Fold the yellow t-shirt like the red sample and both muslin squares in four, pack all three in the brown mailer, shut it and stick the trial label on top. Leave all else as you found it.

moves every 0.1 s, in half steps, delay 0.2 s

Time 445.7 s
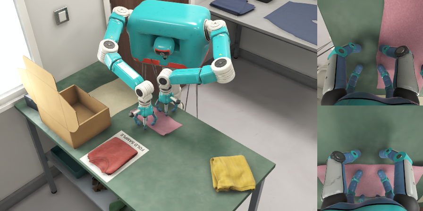C541 R475814580498600497504503600053t500466623i533500623m500533623r467500623e430738633 L503814605502600501495502400053t500533623i533500623m500467623r468500623e567738584

R502504503t500505500i495500500m500495500r505500500 L499504498t500494500m500505500r505500500
R501502504t500505500i495500500m500495500r505500500 L500502497t500494500i494500500m500506500r505500500
R502502506t500505500i495500500m500495500r505500500 L499504498t500495500i494500500m500505500r505500500
Rt500505500i495500500r505500500 L499504498t500495500i494500500m500506500r505500500
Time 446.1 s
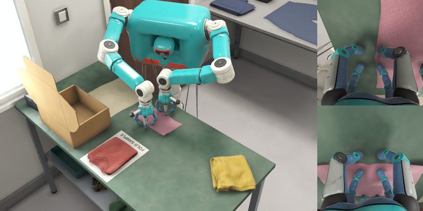C541 R476814580498600497504503600044t500472623i529500623m500529623r471500623e430738633 L502814604502600501495502400043t500528623i528500623m500472623r472500623e567738584

R502502503502500499500t500505500i495500500m500496500r504500500 L499502498t500495500i494500500m500506500r505500500
R503502505t500505500i495500500m500496500r504500500 L499504498t500495500i494500500m500506500r504500500
Rt500505500i495500500m500496500r504500500 L497504500501500502500t500495500i494500500m500506500r504500500
R502502506t500505500i495500500m500496501r504500501 L497502500t500495500i494500499m500506499r504500500
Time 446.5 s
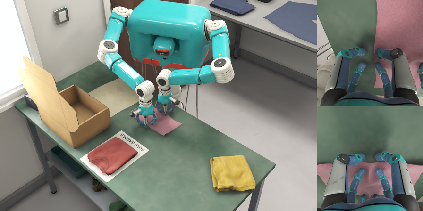C541 R476814581499600498504502600033t500478623i523500623m500525623r476500623e430738633 L502814604502600501495502400031t500522623i521500624m500478623r477500623e566738584

R503502505t500505500i495500500m500496501r504500501 L499502498t500496500i494500499m500506499r504500500
Rt500505500i495500500m500496501r504500501 L497504500502500499500t500496501i494500500m500506500r504500501
R503502505t500505500i495500500m500495500r505500500 L497504500t500496500i495500500r504500500
R502502506t500505500i494500500m500495500r506500500 L497504500t500496500i495500500m500505500r504500500
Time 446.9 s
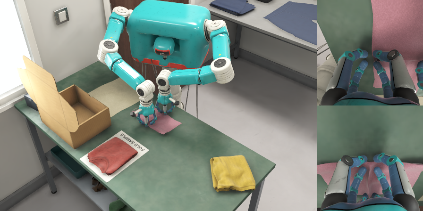C541 R477814581499600498504502600023t500484623i518500623m500520623r480500623e430738633 L501814603501600501495501400018t500516623i514500623m500484623r482500623e566738584

R502502506501500502500t500505500i494500500m500495500r506500500 L497504500t500495500i494500500m500505500r505500500
R501502504t500505500i494500500m500495500r505500500 L497502500i495500500m500506500
R503502505t500505500i494500500m500495500r506500500 L497502500t500501500i495500500m500505500r505500500
Rt500505500i493500499m500495500r506500500 L497504500i493500501m500506500r506500500
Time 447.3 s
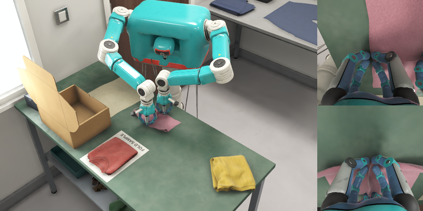C541 R478814582498600498504502600012t500490623i512500624m500515623r486500623e430738633 L500814602502600502495502400009t500512623i509500624m500490623r485500623e565738584

R502502506t500505500i493500499m500494500r506500500 L499504498i493500502m500507501
R501504504t500506499i491500500m500494499r507500499 Li492500500m500508501r506500500
Rt500506499i491500500m500493499r507500499 L499506498i493500499m500510499r506500499
Rt500507499i490500499m500497499r505500499 L499506498r507500499
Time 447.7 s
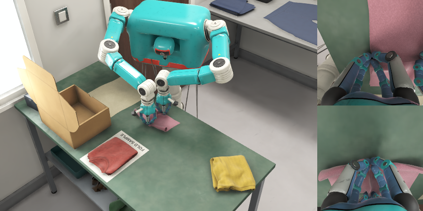C541 R478813583498600498504502600004t500494624i509500625m500511624r490500624e431738633 L500813602502600502495502400008t500513623i505500627m500492626r490500624e565738584

R500506503502500499500t500515491i476500485m500478487r520500487 L500506500r508500501
R500506503t500527479i457500467m500462469r536500469 L500504500r508500501
Rt500534467i447500446m500454452r542500453 Li493500497r509500499
Rt500534468i448500447 Lt500488494i473500485m500528484r522500483
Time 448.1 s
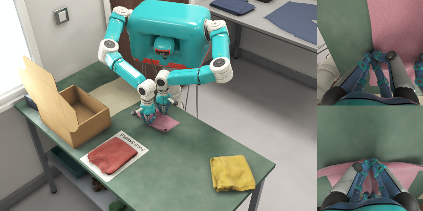C541 R478813582498600498504502600001t500496625i506500627m500511625r493500624e431737633 L500813602502600502495502400007t500513623i506500628m500493628r493500626e565738584

Ri448500446r541500455 Lt500476484i456500464m500545463r536500463
Rm500456454 Lt500470476i448500445m500554444r542500446
Lr541500450
L502502499i450500446r540500452
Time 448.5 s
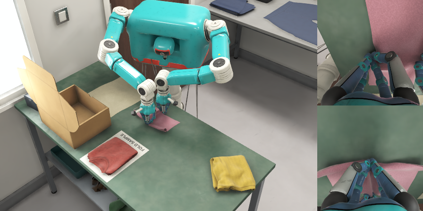C541 R478813582498600498504502600000t500496624i505500627m500510624r494500623e431738633 L499813602502600502495502400004t500511622i503500627m500494628r496500625e565738584

hold
Lt500473478
R501504502
R501498502 L503496500
R501492502 L503490500497500500500
R501486502500502497500 L500484500
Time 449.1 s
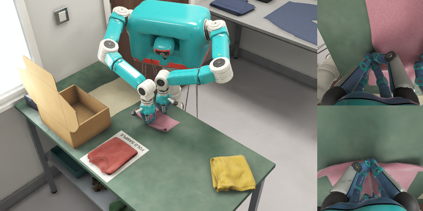C541 R478813582498600499504501600000t500496624i505500627m500510624r494500623e431738633 L499813602502600502495502400002t500510621i503500627m500494628r496500624e565738584

R500478503498502497500 L500478500497498500500
R498474501498500497500 L501474502496498498500
R500474500 L501474502496500498500
R500474500498500497500 L501474502
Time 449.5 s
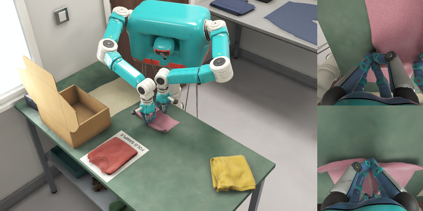C541 R478811583500600498505502600000t500496624i505500627m500510624r494500623e429736633 L500811601502600500496500400002t500510621i503500627m500494628r496500624e565736584

R501474502 L501474502497500500500
R501476502500500497500 L501476502496500498500
R501480502500500497500 L501478502
R500482500 L501482502
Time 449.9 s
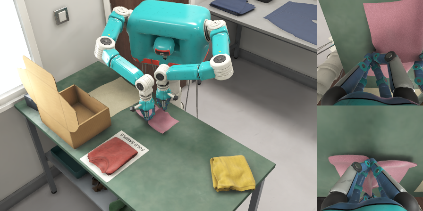C541 R478806582502600497505503600000t500496624i505500627m500510624r494500623e427733633 L500805601503600498496498400002t500510621i503500627m500494628r496500624e565732584

R500486500499500498500 L501488502497500500500
hold
L500496503500500500500
R501498502
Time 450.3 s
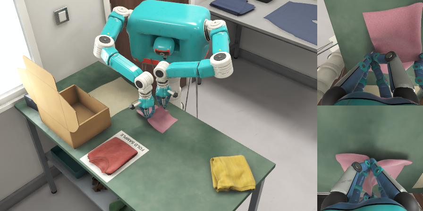C541 R478802582504600497505503600000t500496624i505500627m500510624r494500623e426731633 L500802601504600496496496400002t500510621i503500627m500494628r496500624e565730584

hold
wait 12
R501490502499500498500 L502492499
R503484500 L502486499499500498500
R503480498496500498500 L503480500498500497500
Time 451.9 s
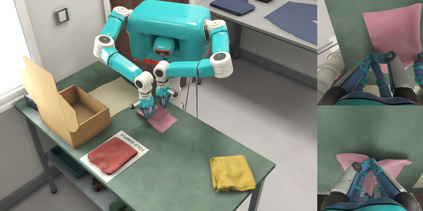C541 R478802582504600497505503600000t500496624i505500627m500510624r494500623e426731633 L500802601504600496496496400002t500510621i503500627m500494628r496500624e564730584

R503478498496500498500 L504478499496502498500
R503476498496500498500i449500445 L506476498496502498500
R506474498497500495500 L506474498497500495500
R507472495497500495500 L505472497497500495500
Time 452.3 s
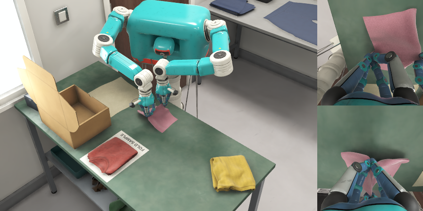C541 R479799581505600495505505600000t500496624i505500627m500510624r494500623e425729633 L500798601505600494495495400002t500510621i503500627m500494628r496500624e564727584

R507470495495500496500 L505470494497500495500
R508470494495500496500 L508472494497500495500
R510470493495500496500 L508472494495500496500
R510472493494500495500 L510472493494500495500
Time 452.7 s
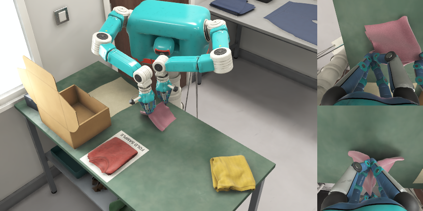C541 R480793580508599492505507600000t500496624i505500627m500510624r494500623e424727634 L502793600509599492495492400002t500510621i503500627m500494628r496500624e564724584

R511472492494500495500 L511474492494500495500
R512474489494500495500 L512474489495500493500
R514474488494500495500 L514474488495500493500
R514476488495500493500 L514476488494500495500
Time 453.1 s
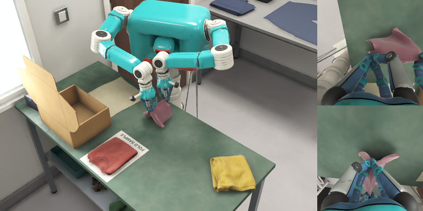C541 R482788578512599488506511599000t500496624i505500627m500510624r494500623e423724634 L504787598512599488494488401002t500510621i503500627m500494628r496500624e565719584

R515476487495500493500 L514476488494500495500
R515478487494500495500 L515480487497500495500
R515480487495500496500 L515480487497500495500
R515482487495500496500 L514482488494500495500
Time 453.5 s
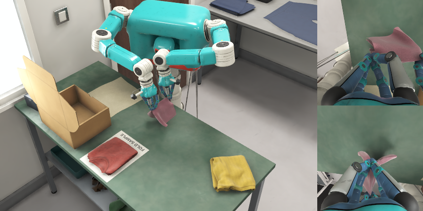C541 R485783575517597484507515599000t500496624i505500627m500510624r494500623e424723634 L507783595517597484494485401002t500510621i503500627m500494628r497500624e566716585

R514484488495500496500 L514484488494500495500
R514486488497498495500 L514488488
R512488489497500495500 L512488489498500497500
R511490492 L510490490498500497500
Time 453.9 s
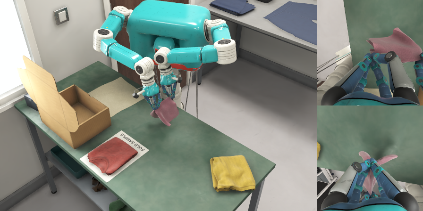C541 R488779572520596481507518598000t500496624i505500627m500510624r494500623e427722633 L510779591520596481493482402002t500510621i503500627m500494628r497500624e568713585

R508490494496500498500 L508492494496500498500
R505494497 L506494498
hold
hold
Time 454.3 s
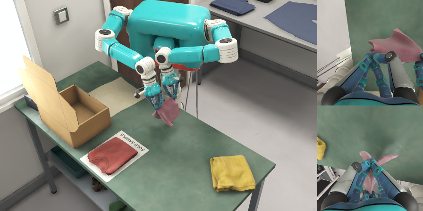C541 R491777569522595479507520598000t500496624i505500627m500510624r494500623e429722633 L512778589522595479493480402002t500510621i503500627m500494628r497500624e569712585

hold
hold
hold
hold
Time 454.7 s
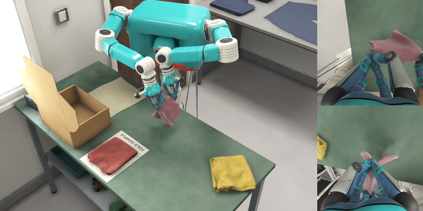C541 R491777569522595478507521598000t500496624i505500627m500510624r494500623e429722633 L512777589522595479493480402002t500510621i503500627m500494628r497500624e569712586

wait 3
R497508507499500498500 L496508505499500498500
R494520509 L492520510498500497500
R489528512498500497500 L489526512497500495500e473506500
R488526514495500496500 L489528512497500495500e473508500
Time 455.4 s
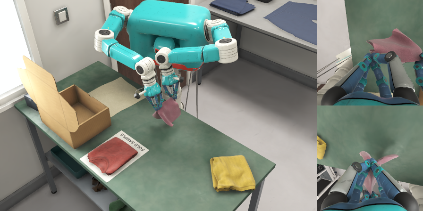C541 R491779570523595478507521598000t500496624i505500627m500510624r494500623e428723633 L512779589523595478493479402002t500510621i503500627m500494628r497500624e569712585

R487526516495500496500 L487526516495500496500
R485526518497500495500 L485526520495500496500
R482522520497500495500 L483522522495500496500
R481520521495500493500 L483520522497500495500t500475480
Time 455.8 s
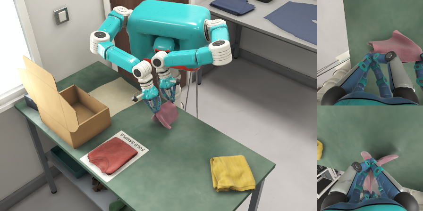C541 R488786572525594475508523597000t500496624i505500627m500510624r494500623e422726634 L509785592526593475492476403001t500509620i503500627m500494628r496500624e562715585

R481518525494498495500 L482516523497500495500
R481516528495498496500 L481516528495500496500
R479514529497500495500 L480514531495500496500
R480512531497500495500 L479512532495500496500
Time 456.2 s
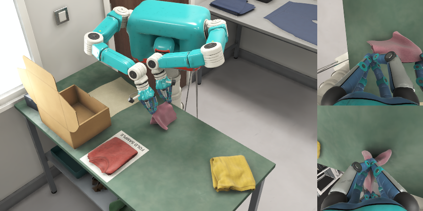C541 R484790577529591472509527596000t500496624i505500627m500509624r494500623e413729637 L505790596530591472491474404001t500508620i503500627m500494628r496500624e554718586

R480508531495500496500 L477510531
R480506531495500496500 L480508531498500497500
R482504530498500497500 L482504530497500495500
R482502527498500497500 L484500526
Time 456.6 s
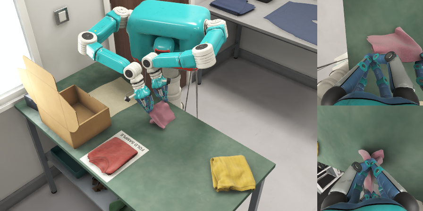C541 R479793583532589469510529595000t500496624i505500627m500509624r494500623e405730641 L500793603532590469490471405001t500508620i503500627m500494628r496500624e545720588

R490500517 L490500517
hold
hold
hold
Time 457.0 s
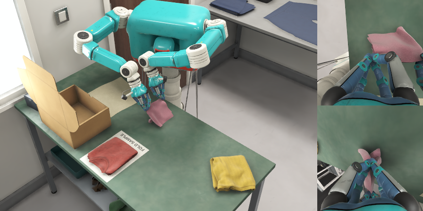C541 R476794588534588468510531595000t500496624i505500627m500509624r494500623e399730644 L497794607534589468490470405001t500508620i503500627m500494628r496500624e539722591

L501496502499500498500
R500498503 L500496503
R494500509 L494500509
R487500516 L489502515
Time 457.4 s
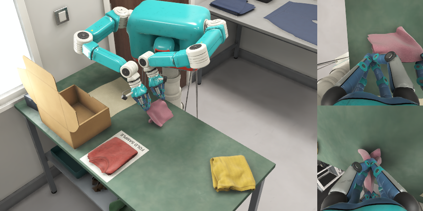C541 R476794587534588468510531595000t500496624i505500627m500509624r494500623e399730644 L498794607534588468489470405001t500508620i503500627m500494628r496500624e538722591

R481502521 L483504522
R480504524 L481504525
R480508527 L480506527
R478510528 L478508528498500501500
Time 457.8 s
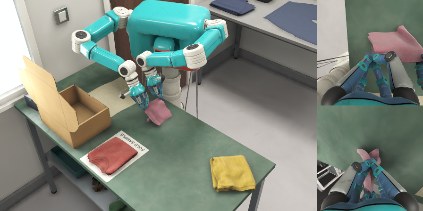C541 R473795591534588468510531595000t500496624i505500627m500509624r494500623e396731646 L495795610534588468489470405001t500508620i503500627m500494628r496500624e535723592

R476510529e477498519 L477512531
R475512530 L476514532
R476514529501500502500 L476516529501500502500
R476518529503500505500 L476518529502500503500
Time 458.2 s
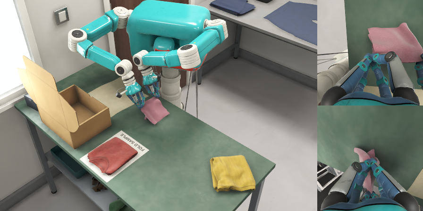C541 R468798597534588468510531595000t500496624i505500627m500509624r494500623e391731650 L490798616534588467490469406001t500508620i503500627m500494628r496500624e529725596

R478520528503500505500 L478520528503500505500
R480520527505500504500 L481522525505500504500
R482522523505500504500 L482522523505502504500
R484520519503500505500 L484520519503500505500
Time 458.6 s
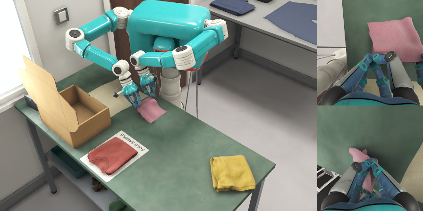C541 R463802603532590470510529595000t500496624i505500627m500509624r494500623e387732654 L484802622532590469490471405001t500508620i503500627m500494628r496500624e523729600

R487518516503500505500 L487518516503500505500
R490516514503500505500 L490518514503500505500
R491516511503500505500 L492516513503500505500
R494512509 L494512509502500503500
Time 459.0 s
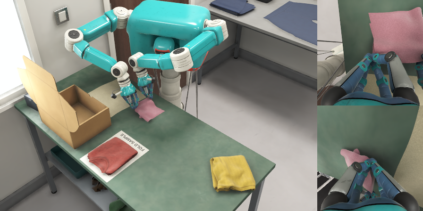C541 R459807606529592472509526596000t500496624i505500627m500509624r494500623e385734656 L481807626529591472491473404001t500508620i503500627m500494628r496500624e521733602

R496506505501500502500 L496504505
L500500503501500502500
hold
hold
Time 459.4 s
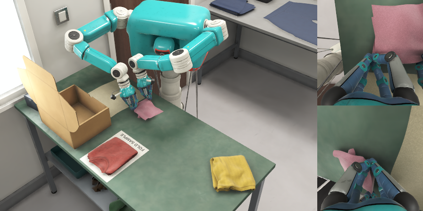C541 R458810608527593474508525597000t500496624i505500627m500509624r494500623e385735656 L480810627527592473491475404001t500508620i503500627m500494628r496500624e520735603

Rt500533469i450500449m500457455r541500456 Lt500475481i451500448m500551449r540500454
Rt500523480i460500465m500466470r532500471 Lt500483488i461500465m500541464r531500468
Rt500501493i481500484m500489490r508500491 Lt500499498i483500485m500520484r506500490
Rt500483500i508500495m500510499r487500499 Lt500512503i510500495m500493494r485500498
Rt500482500i522500497m500513499r484500500 Lt500514504i524500498m500481498r481500500
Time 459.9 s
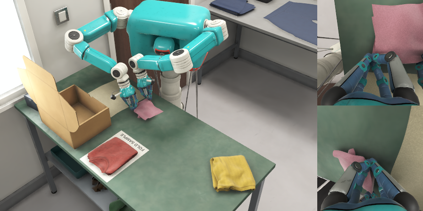C541 R458810608527593474508525597000t500496624i505500627m500510624r494500623e385735656 L480810627527593474492475404001t500509620i503500627m500494628r496500624e520735602

Ri522500495m500514500r482500501 Lt500514504i522500496m500486497r481500502
Ri516500499m500509501r490500502 Lt500505501i514500500r490500502
Rt500498500i505500500m500503501r496500501 Li504500500
Ri499500502m500499501r500500501
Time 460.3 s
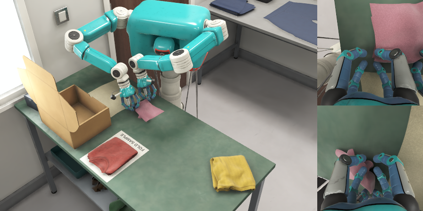C541 R458810608527593474508525597029t500479623i521500622m500521622r479500622e385735656 L480810627527593474492475404028t500523623i521500622m500481624r479500623e520735602

Rr501500500 Lt500499500
hold
Ri499500500r501500500
hold
hold
